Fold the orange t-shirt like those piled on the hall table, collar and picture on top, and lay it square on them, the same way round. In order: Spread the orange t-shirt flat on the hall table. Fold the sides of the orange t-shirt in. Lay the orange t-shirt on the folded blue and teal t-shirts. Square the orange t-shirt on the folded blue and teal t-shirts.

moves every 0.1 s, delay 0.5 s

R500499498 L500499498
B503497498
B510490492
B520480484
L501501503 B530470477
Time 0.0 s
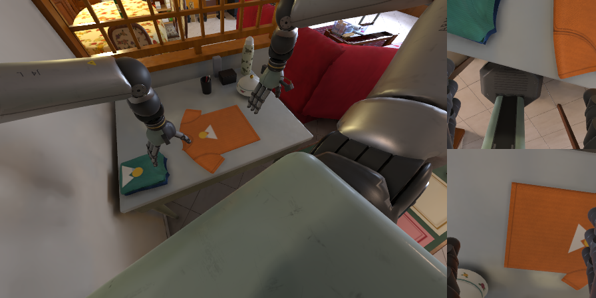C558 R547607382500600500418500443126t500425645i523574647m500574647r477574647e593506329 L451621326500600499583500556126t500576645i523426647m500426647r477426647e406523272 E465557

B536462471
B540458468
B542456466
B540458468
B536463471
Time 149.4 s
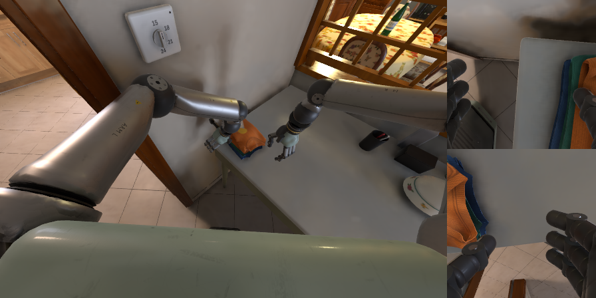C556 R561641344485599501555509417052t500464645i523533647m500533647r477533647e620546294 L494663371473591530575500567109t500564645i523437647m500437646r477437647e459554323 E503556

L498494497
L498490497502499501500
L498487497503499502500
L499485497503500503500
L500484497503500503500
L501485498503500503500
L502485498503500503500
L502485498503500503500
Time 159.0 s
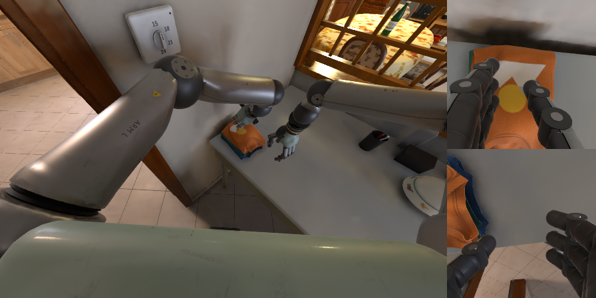C556 R561642344485599501555509417052t500464645i523533647m500533647r477533647e620546294 L524634385481581555576477560000t500487647i523480657m500476657r477480657e477542317 E503556

L499499501503500497500t500485487m500516499
L499499502504500495500t500484486m500514499
L498500503504500494500t500486487
L499500504505500493500t500486487m500513500e485505506
L500500504506500492500t500487487m500514499e484507507
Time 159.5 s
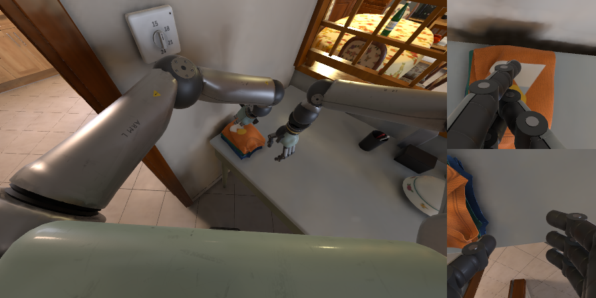C556 R561642344485599501555509417052t500464645i523533647m500533647r477533647e620546294 L524634385481581555576477560000t500479643i523491655m500468658r477490655e477542317 E503556

L500500505507499491500t500483483
L499500506508499490500t500487487m500512500
L499501506508499490500m500512500
L500501506508500490500t500487486
L500501506508500490500t500488488m500512500
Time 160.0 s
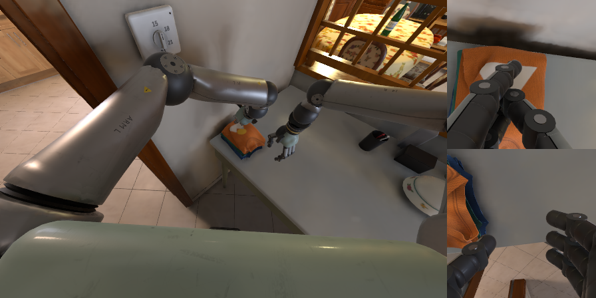C556 R561642344485599501555509417052t500464645i523533647m500533647r477533647e620545294 L524634388490578562573464558000t500479641i523491655m500467658r477491655e469542321 E503556

L499501507508499489500t500486486m500511500
L500501506508499489500t500487487m500510500
L500501506508500490500t500488489m500509500
L500501506508500490500t500488489
L499502507508500490500t500489489
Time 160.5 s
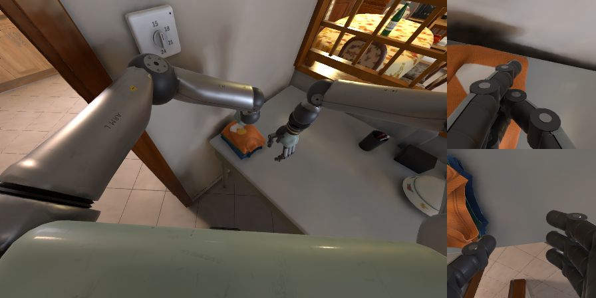C556 R561642344485599501555509417052t500464645i523533647m500533647r477533647e620546294 L525635392502569572564443552000t500480640i523491655m500467658r477491655e461544323 E503556

L501502506507500490500m500508500
L500502506507499490500t500489490
L500502506508499490500t500485487
L500503506508500490500t500489490m500508499e496514500
L501504506508500490500t500489491e494519500
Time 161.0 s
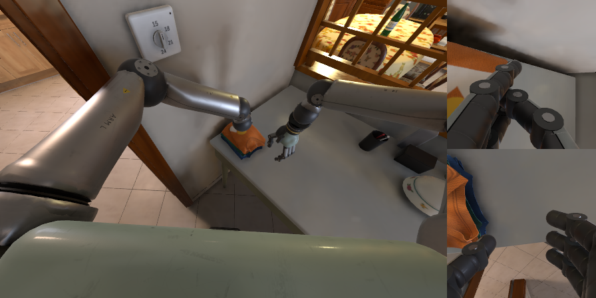C556 R561642344485599501555509417052t500464645i523533647m500533647r477533647e620546294 L526636396514556582550425543000t500481640i523491655m500467658r477491655e455548324 E503556

L500504507508499490500t500489491m500509499e497519499
L500504507508500490500t500488490m500510498e502519498
L500505506509500490500t500489491e505522497
L500504506509499490500t500491492m500511498e505523495
L501504506507500490500t500491492m500510499e505525495
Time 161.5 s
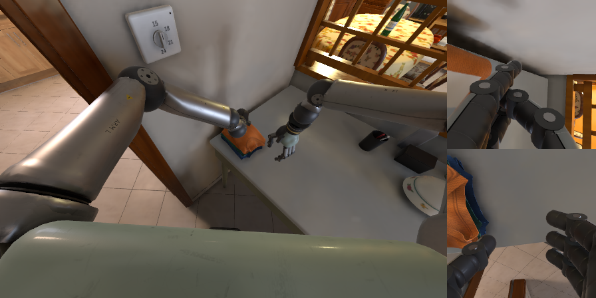C556 R561641344485599501555509417052t500464645i523533647m500533647r477533647e620545294 L527637401522541589534412532000t500480639i523491655m500468658r477491655e452553324 E503556

L500504506507500491500t500492493e507525494
L500503505506500493500t500491492m500509500e507524494
L500503503505500494500t500492493e508521494
L500502502504500495500t500490491
L500501501503500496500t500491492m500511499e503515494
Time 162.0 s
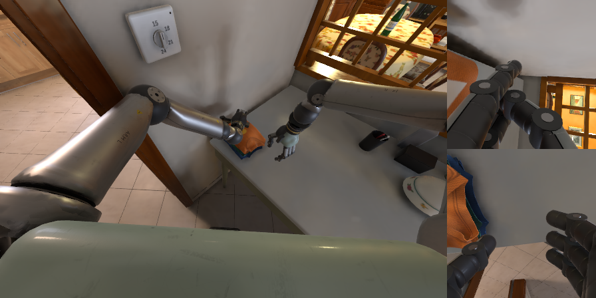C556 R561642344485599501555509417052t500464645i523533647m500533647r477533647e620546294 L528640405526523594516403519000t500477637i523491655m500469656r477491655e453565323 E503556

L499500500502500497500t500492493m500510500
Lt500491492m500511499
Lt500492493
Lt500493494m500510499
Lt500491493m500511499
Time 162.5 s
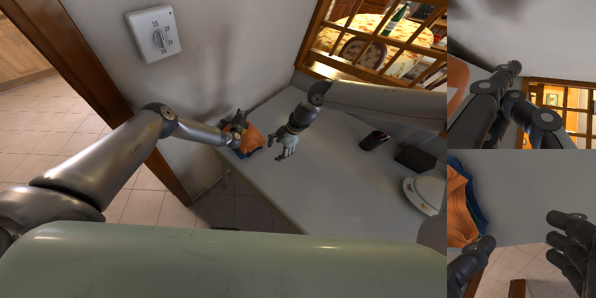C556 R561642344485599501555509417052t500464645i523533647m500533647r477533647e620546294 L529642408528511595504401510000t500477637i523491655m500468657r477491655e456574320 E503556

L499500499t500492493m500509499
L499502499500499500500t500491492m500510499
L500504499m500511499e502513495
L500504499m500510500e501515495
L498505499t500489490e501513495
L498504499t500492492e501511496
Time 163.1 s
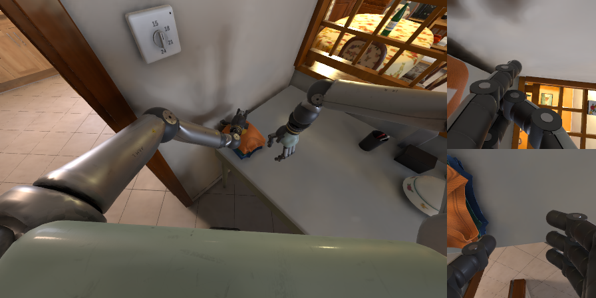C556 R561642344485599501555509417052t500464645i523533647m500533647r477533647e620546294 L529643408528509596503400509000t500477637i523491655m500468656r477491655e456575319 E503556

L498505499m500512500e502511496
L499505499m500511500e502511495
L499504498t500493493m500511499e502512495
L499504498t500492493e502512494
L498504499t500491492e503511495
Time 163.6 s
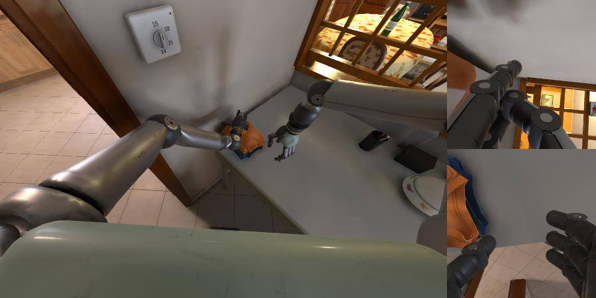C556 R561642344485599501555509417052t500464645i523533647m500533647r477533647e620546294 L529646408527509596503400509000t500476637i523491655m500467657r477491655e456581317 E503556

L498504499t500490493m500512499e502511495
L499504499t500490494m500513499e503511494
L499505499t500489494m500515499e504511493
L499505498t500487492e504511494
L499504498t500489493e504511494
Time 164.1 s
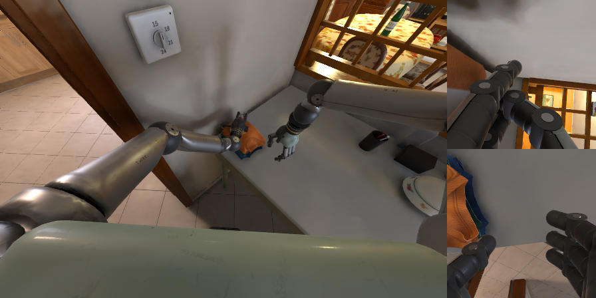C556 R561642344485599501555509417052t500464645i523533647m500533647r477533647e620546294 L529649408527509596503400509000t500477637i523491655m500468657r477491655e456586315 E503556

L499504498t500488492m500518499e504511493
L499504499t500486489m500518499e505510493
L499505498t500486489m500521499e505510493
L498504499t500489492m500524499e505510493
L498505499t500489492m500527498e505511492
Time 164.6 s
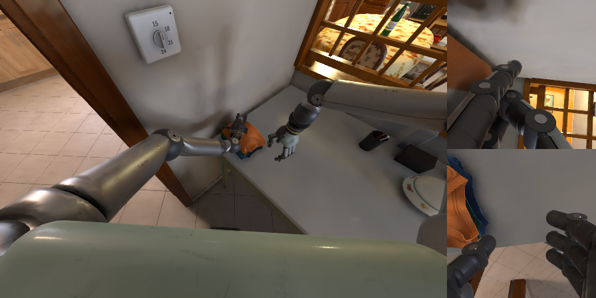C556 R561642344485599501555509417052t500464645i523533647m500533647r477533647e620546294 L529652408527509596502400509000t500474638i523491655m500466657r477491655e457590312 E503556

L498505498t500488491m500530497e505510493
L498504498t500488491m500533497e505508494
Lt500487491m500536496e503505496
Lm500537495
Lt500486490m500537495
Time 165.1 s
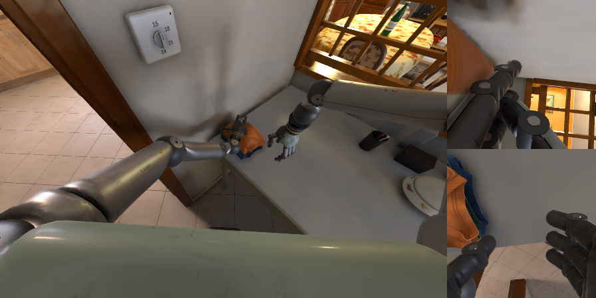C556 R561642344485599501555509417052t500464645i523533647m500533647r477533647e620546294 L529655408527509596502400509000t500474640i523491655m500464657r477491655e459595309 E503556

Lm500539494
Lt500486490m500542493
Lt500486490m500544492
L499499499m500550488
L499497499m500557484
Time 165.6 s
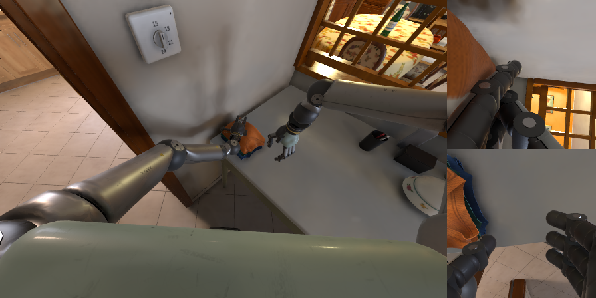C556 R561642344485599501555509417052t500464645i523533647m500533647r477533647e620546294 L529656408527509596502400509000t500477642i523491655m500466658r477491655e459597308 E503556

L498493498t500483488m500558482e497501501
L498490499t500484489m500559481e495500501
L499488499501500500500m500544489e495497503
L499486498t500483488m500526496e495494505
L499486498t500484489m500522497e494493505
L499487499m500522498
L499487499m500520499
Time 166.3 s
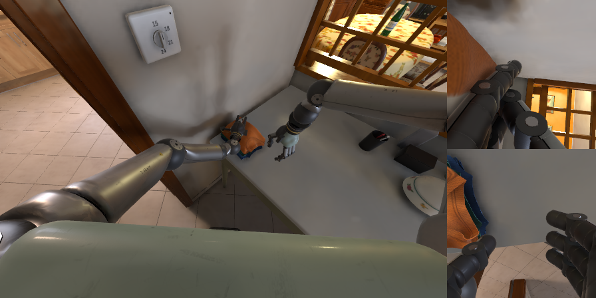C556 R561642344485599501555509417052t500464645i523533647m500533647r477533647e620546294 L529654408527509596502400509000t500479643i523491655m500470658r477491655e457596309 E503556

L499487499m500524498
L499487499t500488490m500525499
L499488499t500489490
L499489499m500523499
L499491499t500487488
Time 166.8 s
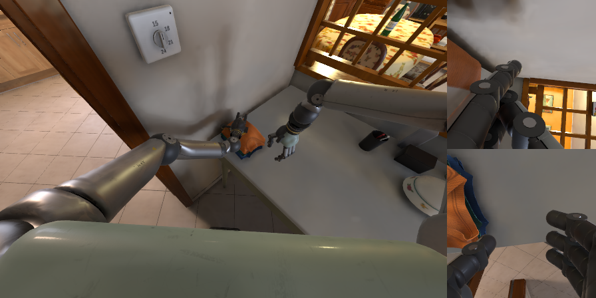C556 R561642344485599501555509417052t500464645i523533647m500533647r477533647e620546294 L529648408527509596503400508000t500476641i523491655m500464658r477491655e453592312 E503556

L499494498t500487487m500521499
Lt500486486
L499499499t500485484m500519499
Lt500485485
Lt500488487m500518499
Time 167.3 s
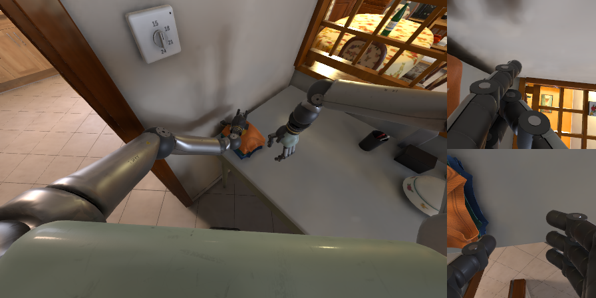C556 R561642344485599501555509417052t500464645i523533647m500533647r477533647e620546294 L529642408527509596503400508000t500478642i523491655m500466658r477491655e450588315 E503556

L500498498500501500500t500486486m500517499
L503498496500502500500
L506498493500503500500t500487489m500515499
L509498491500505500500t500486488
L511498490500506500500t500487489m500514499
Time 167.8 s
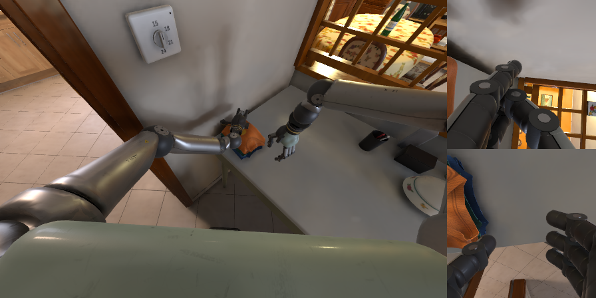C556 R561642344485599501555509417052t500464645i523533647m500533647r477533647e620546294 L529642408527509596503400508000t500480641i523491655m500467658r477491655e450588315 E503556

L512498490500506500500t500487489m500508499
L512498490500507500500t500487489m500513498
L511499490500507500500t500488490m500508498
L510500490500506500500t500487489m500513497
L511501490500506500500t500486489
